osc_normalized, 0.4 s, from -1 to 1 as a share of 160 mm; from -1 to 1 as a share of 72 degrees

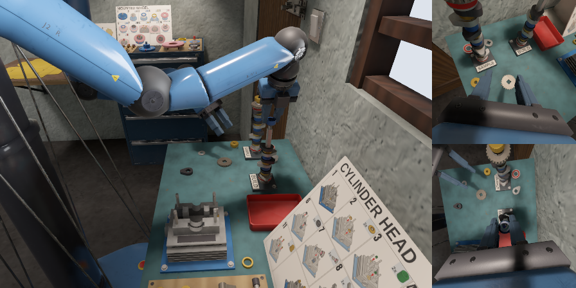R 599 69 242, -4 34 -94, 99 13 0, 25. L 469 214 127, 56 -36 -74, -54 -84 0, 50. Base. Camera 447 -609 589, -1 84 -54, 100 0 -2

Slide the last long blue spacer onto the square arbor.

[-0.004, -0.005, -0.185, 0.000, 0.000, 0.000, 0.99, 0.000, 0.000, 0.000, 0.000, 0.000, 0.000, -0.07, 0.000, 0.000, 0.000]
